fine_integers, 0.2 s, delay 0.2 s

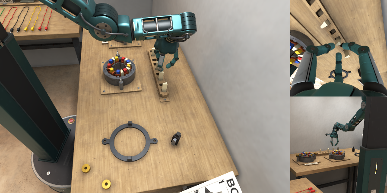R 540 168 116, 0 0 -100, 69 -73 0, 25, tips 0 -21 152, 18 10 152, -18 11 152. Base. Camera 510 -456 665, -4 62 -78, 99 13 5
53967,16781,11573,29201,11587,7,2533,0,-2094,15211,1790,1033,15230,-1843,1064,15199,0,0,0

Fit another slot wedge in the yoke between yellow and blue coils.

53964,16691,9906,28841,12458,8,2576,0,-2097,15207,1813,1058,15242,-1828,1113,15195,-1,0,0
